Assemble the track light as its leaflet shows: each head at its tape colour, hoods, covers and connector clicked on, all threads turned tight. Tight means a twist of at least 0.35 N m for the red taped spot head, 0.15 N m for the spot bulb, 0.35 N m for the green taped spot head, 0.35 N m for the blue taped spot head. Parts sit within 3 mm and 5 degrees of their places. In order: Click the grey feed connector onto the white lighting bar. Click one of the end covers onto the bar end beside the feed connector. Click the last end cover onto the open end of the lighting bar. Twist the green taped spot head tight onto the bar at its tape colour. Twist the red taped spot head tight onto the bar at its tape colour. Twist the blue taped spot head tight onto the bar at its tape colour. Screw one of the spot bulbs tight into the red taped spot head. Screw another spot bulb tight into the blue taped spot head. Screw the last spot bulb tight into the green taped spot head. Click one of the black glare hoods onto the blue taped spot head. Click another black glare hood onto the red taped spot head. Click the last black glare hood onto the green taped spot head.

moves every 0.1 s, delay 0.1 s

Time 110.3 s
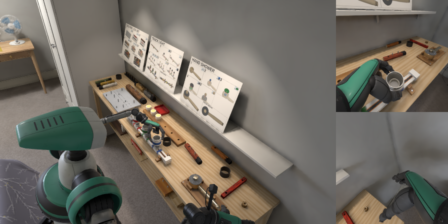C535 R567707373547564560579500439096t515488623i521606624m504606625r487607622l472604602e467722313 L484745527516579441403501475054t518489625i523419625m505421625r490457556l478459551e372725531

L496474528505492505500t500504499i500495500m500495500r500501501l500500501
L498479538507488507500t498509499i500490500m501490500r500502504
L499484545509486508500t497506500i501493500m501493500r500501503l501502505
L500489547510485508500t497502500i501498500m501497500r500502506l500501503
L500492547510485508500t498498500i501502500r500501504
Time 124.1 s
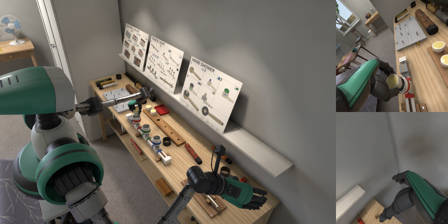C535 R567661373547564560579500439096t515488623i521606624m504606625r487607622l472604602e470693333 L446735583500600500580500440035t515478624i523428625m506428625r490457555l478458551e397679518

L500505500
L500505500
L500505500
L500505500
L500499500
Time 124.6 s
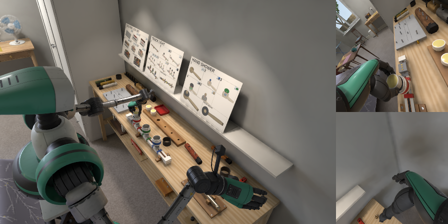C535 R567661373547564560579500439096t515488623i521606624m504606625r487607622l472604602e470693333 L446738583500600500580500440035t515478624i523428625m506428625r490457555l478458551e398679517

hold
hold
hold
hold
hold
L500500500499513499500
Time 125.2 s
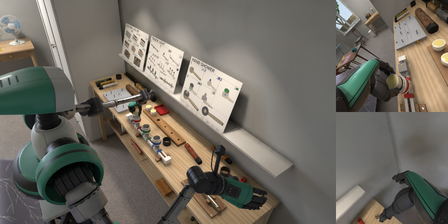C535 R567661373547564560579500439096t515488623i521606624m504606625r487607622l472604602e470693333 L446738583500600500580501440035t515478624i523428625m506428625r490457555l478458551e398679517

L500500500499527499500
L500500501500538500500
L500500501500544500500
L500500500500547499500
L500500500500548499500t505458483i498522494e449491511
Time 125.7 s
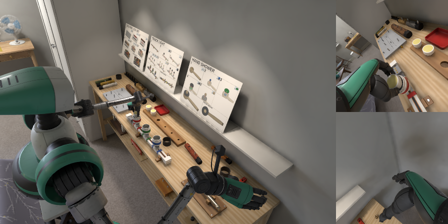C535 R566661373547564561579500439096t515488623i521606624m504606625r487607622l472604602e470693333 L446738583500600500531500405035t515478624i523429625m506428625r490457555l478458551e375684521

L500500500500548500500
L500500500500548500500
L500500501499548499500t505459484i498521494m500520493
L500500501499548499500
L500500501500544499500t504460484m499519493e487483506
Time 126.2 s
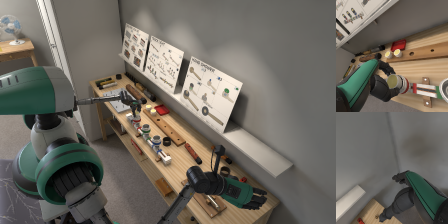C535 R566661373547564561579500439096t515488623i521606624m504606625r487607622l472604602e470693333 L446738583499600500445499416035t515478624i524429625m507428625r490457555l478458551e356676526

L500500501500540499500t504461484i497520494
L500500501500538500500t504462485m499518493
L500500501500538500500
L499500502500538500500t504461484m500518493
L499500501500535500500
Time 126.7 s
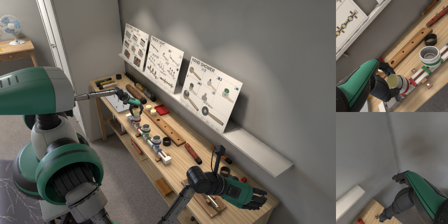C535 R567661373547564560579500439096t515488623i521606624m504606625r487607622l472604602e470693333 L446738583500600500403500476035t516479624i523429625m506428625r490457555l478458551e361675527

L500500501500530500500t503460484i498521494m499519493
L500500501500519500500
hold
hold
hold
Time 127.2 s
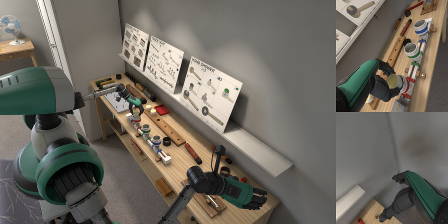C535 R567661373547564560579500439096t515488623i521606624m504606625r487607622l472604602e470693333 L446738583501600500401500512035t517479624i524429625m506428625r490457555l478458551e369675527

Lt500479494i498511497m500510497
L500500501499496500500t500501500i500501500m500501500
L500500501499485501500i500499500m500499500
L499500501500474501500t500501500i500498500m500498500
L499500500500467500500i500498500m500498500
